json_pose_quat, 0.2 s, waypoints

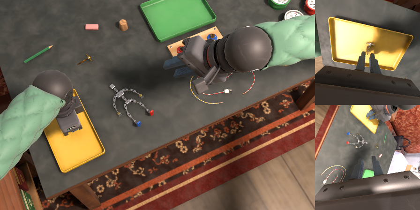R 726 97 214, 42 53 -74, 47 57 67, 26. L 750 373 33, 0 0 -100, 99 12 0, 14. Camera 337 276 964, 38 -14 -91, -33 -94 0
{"right": {"position": [0.726, 0.097, 0.214], "rotation": [0.118, 0.311, 0.879, 0.341], "gripper": 0.026}, "left": {"position": [0.750, 0.373, 0.033], "rotation": [0.001, -0.662, -0.749, -0.003], "gripper": 0.014}}

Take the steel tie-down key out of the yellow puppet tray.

{"left": {"position": [0.751, 0.373, 0.027]}}
